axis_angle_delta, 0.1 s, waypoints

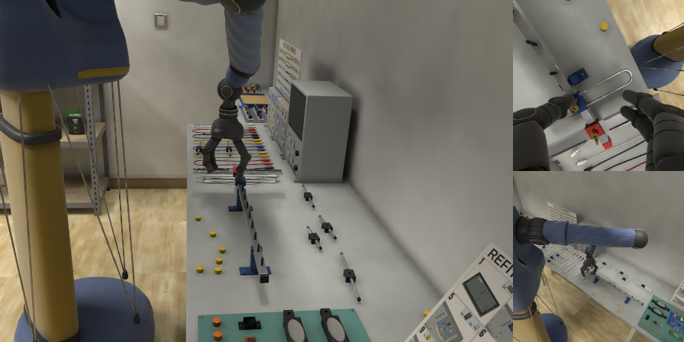R 313 -504 121, -2 0 -100, -36 93 0, 81, tips 0 -53 177, 15 50 178, -15 50 178. Base. Camera -588 -1599 676, 64 67 -37, 74 -67 6

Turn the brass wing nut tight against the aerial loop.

position: -0.3 0.3 0.0; rotation: 0.09 0.07 -0.99 0.4; gripper: 7.8; thumb: 0.0 0.4 0.0; index: 0.0 0.0 0.1; middle: 0.0 0.0 0.0
base: 0.0 -0.1 0.0
